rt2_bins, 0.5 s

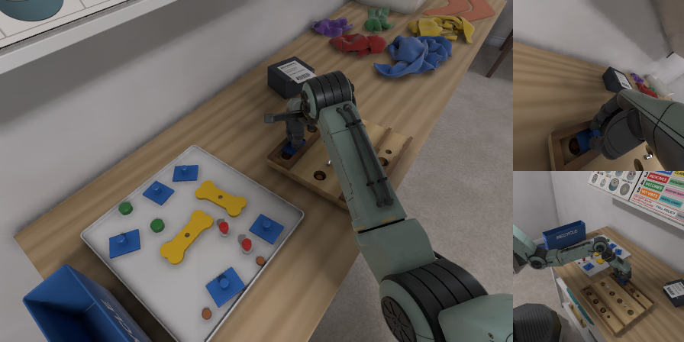R 676 -324 57, 1 -1 -100, 74 -67 1, 9, tips 19 42 149, 31 70 150, 8 69 150, -14 51 68. Base. Camera 362 101 573, 47 -42 -78, -69 -72 -3

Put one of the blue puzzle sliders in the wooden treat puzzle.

0 125 153 128 128 128 128 255 128 128 128 128 128 128 128 128 128 128 128 128 128 128 128
